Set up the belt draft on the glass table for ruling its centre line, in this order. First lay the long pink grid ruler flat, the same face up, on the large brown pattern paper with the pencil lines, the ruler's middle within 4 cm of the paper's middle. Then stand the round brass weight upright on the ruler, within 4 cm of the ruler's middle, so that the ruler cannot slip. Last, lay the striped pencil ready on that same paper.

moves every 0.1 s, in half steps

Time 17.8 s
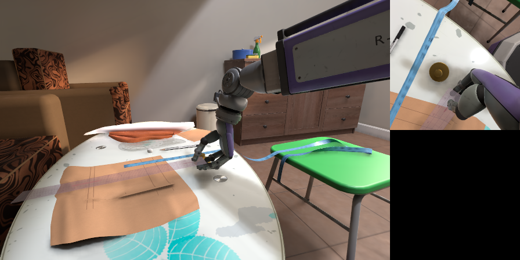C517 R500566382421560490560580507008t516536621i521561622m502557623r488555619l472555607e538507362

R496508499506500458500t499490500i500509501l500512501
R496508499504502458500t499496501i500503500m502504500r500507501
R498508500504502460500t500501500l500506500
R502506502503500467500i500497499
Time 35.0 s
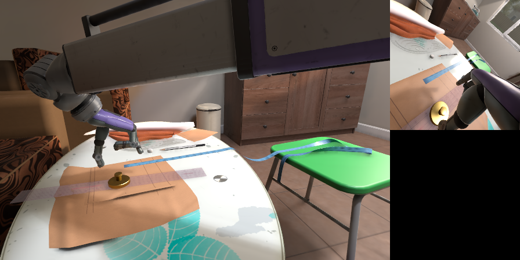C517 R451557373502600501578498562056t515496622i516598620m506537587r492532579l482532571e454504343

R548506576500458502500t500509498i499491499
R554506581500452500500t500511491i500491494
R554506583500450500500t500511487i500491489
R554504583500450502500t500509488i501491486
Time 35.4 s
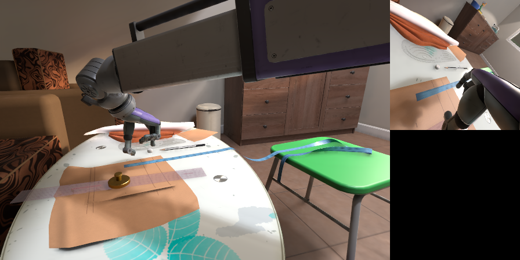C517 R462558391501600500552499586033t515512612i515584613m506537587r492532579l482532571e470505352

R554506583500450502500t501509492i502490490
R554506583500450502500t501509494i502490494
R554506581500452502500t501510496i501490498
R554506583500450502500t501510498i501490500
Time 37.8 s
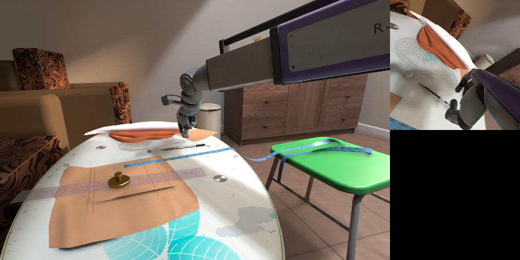C517 R487565431500600500474500596005t518531604i518565605m506537587r492532578l482532571e513508386

R502546500
R500540500
R500534500
R500528498
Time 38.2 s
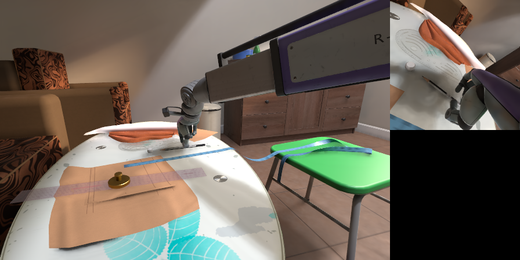C517 R487573431500600500474500596005t518531604i518565605m506537587r492532578l482532571e513516386

R500520500
R500516498
hold
hold
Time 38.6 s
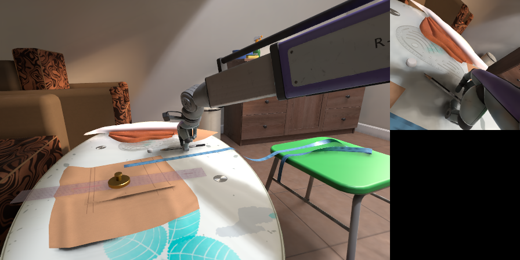C517 R487576430500600500474500596005t518531604i518565604m506537587r492532578l482532571e513519386

hold
R500500500t500503500i500497500
Rt500505500i500496500
Ri500496500
Ri501496500
Ri501496499
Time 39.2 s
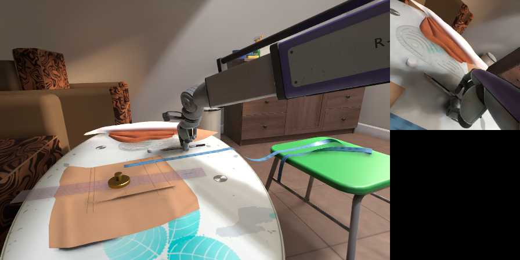C517 R487576431500600500474500596000t518535604i519561604m506537587r492532578l482532571e513519386

Rt500501500i501496499
Rt500502500i500496499
Rt500503500i500496499
Rt500504500i500496499
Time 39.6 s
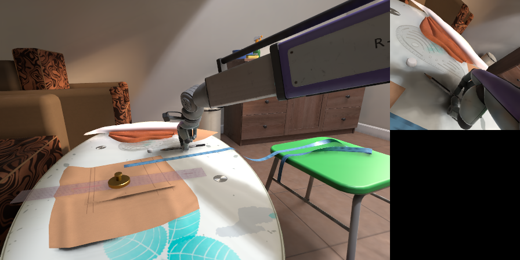C517 R487576431500600500474500596000t517537604i519556603m506537587r492532578l482532571e513519386

Rt500500499i500499499
Rt501502498i501498499m500498496r500499496l501500497
Rl502499496
R500496500t500504498i500497498m501498496r500499496
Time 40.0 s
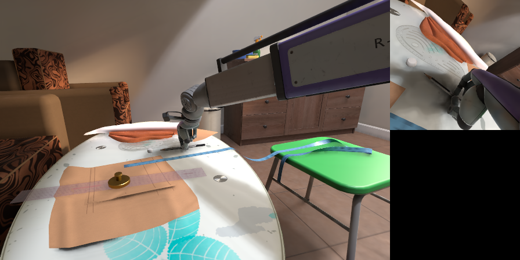C517 R487576431500600500474500596000t518538603i520554602m506535584r492531576l482532568e513519386

R500488500m501498496r500499496l502499496
R502482500i500497499m500498496r500499496l501499496
R502478498m500499496r500499496l501499496
R500472498m500499496r500499496l501500497
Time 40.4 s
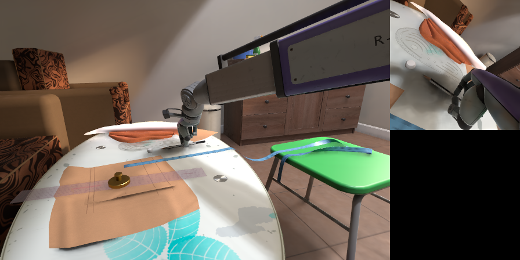C517 R487574431500600500474500596000t517539603i520554603m507533580r492530572l483530563e513517386

R500458500t501504499i501496498m500499496r500499496
R498446492
R495438475t501504498m500500497r500500496l500501498
R487448448
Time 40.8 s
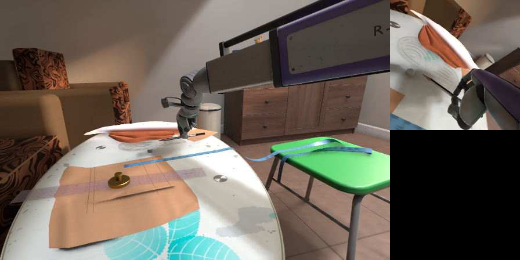C517 R487563429500600500474500596000t518539604i520554603m507532575r492529568l483530560e513508384

R480470414500498500500
R473490391m500500498r499500497
R472500383500498500500
R472502383500498500500
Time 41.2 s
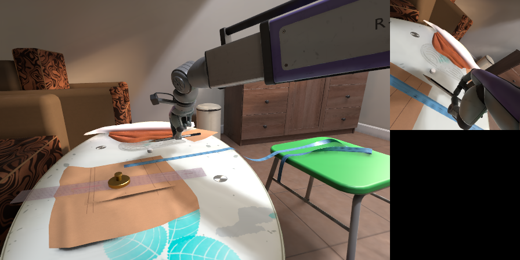C517 R482560409500600500473500596000t518539604i520554603m507533573r492529566l483531558e511505366

R472502383
R471502381498498500500
R472502383498498500500
R472502383498496500500
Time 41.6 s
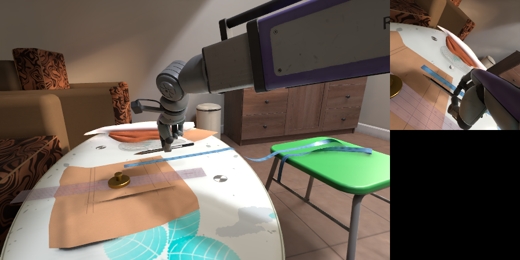C517 R477560386500600501472499596000t518539604i520554603m507533572r492529566l483531558e508505346

R472502383
R472502383
R472502383498498500500
R472506387
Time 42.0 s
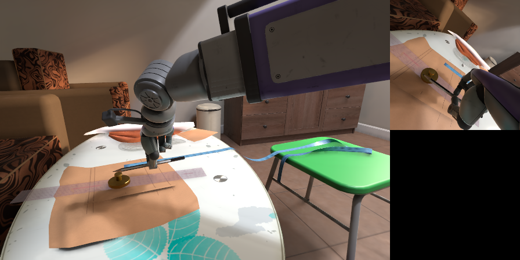C517 R471561362500600501470499595000t518539604i520554603m507533572r492529566l483531558e505505326

R473512391498498498500
R478526415498498498500
R487546449
R494552481
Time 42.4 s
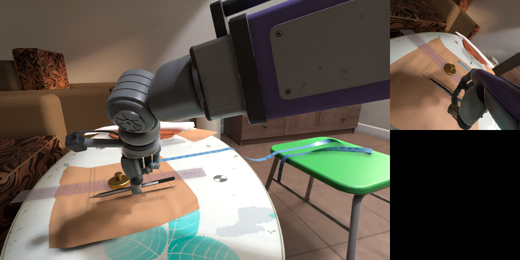C517 R467566346500600501469499595000t518539604i520554603m507533572r492529566l483531558e502509313

R499546494
R500532498
R500524500
R500514502
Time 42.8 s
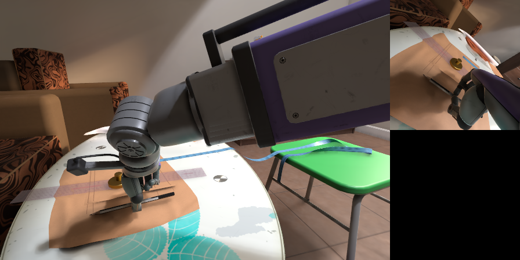C517 R467573345500600500469500595000t518539604i520554603m507533572r492529566l483531558e502515312

hold
R500502500
hold
hold
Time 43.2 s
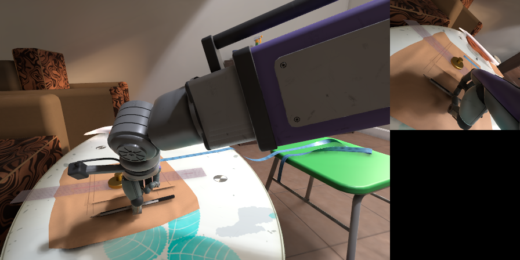C517 R467575345500600500469500595000t518539604i520554603m507533572r492529566l483531558e502516312

Rt500503498i500497498r500500499
Rt500501499i500499499
Rt500499500i500501500r499500500l499500500
Rr499500500l499500500
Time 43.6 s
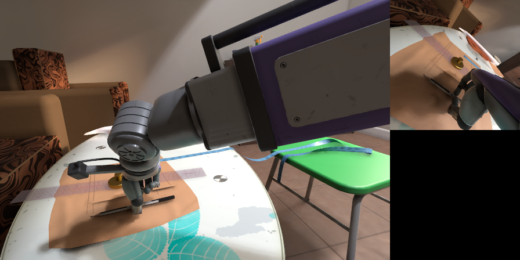C517 R467575345500600500469500595000t518538604i520555603m507532572r491529566l482531558e502516312

Rt500499500i500501500r500500499l501500500
Rt500498500i500501501r501500500l501500500
Rt500496500i499506501m500500505r500500503l501500504
Rt500493502i499509502m500502510l500501505
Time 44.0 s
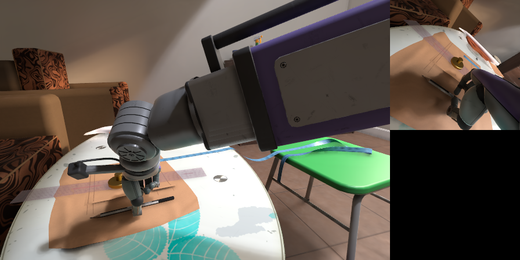C517 R467575345500600500469500595000t518535604i519558604m507532575r492529568l482531560e502516312

Rt500494501i499507501m500502510r500499506l500501508
Rt500497500r500500506l500500504
R500494500t500500499i499501500m499502505l501500506
R502476500r500501503l500500505
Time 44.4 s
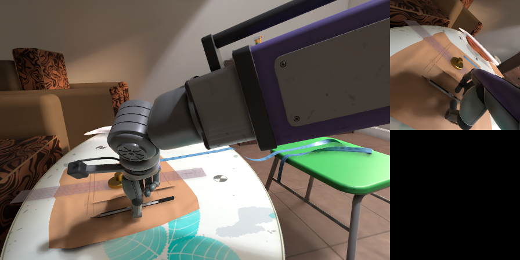C517 R467574345500600500469500595004t518531604i518564605m506535585r492529575l482531567e502516312

R502456500r500501502l500501502
R500442500r500501501l500501502
R500434500m500501501r500501501l500501502
R500422500r500501501
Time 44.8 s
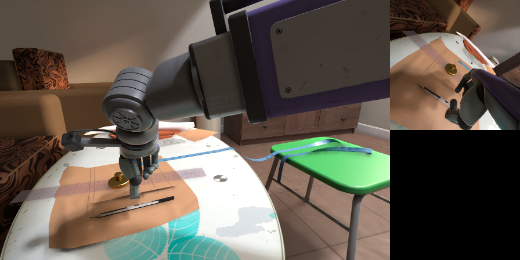C517 R467562345500600500469500595004t518531604i518564605m506536586r492530577l482532569e502508312

R500410500
R500400500
R500398500
R500416500
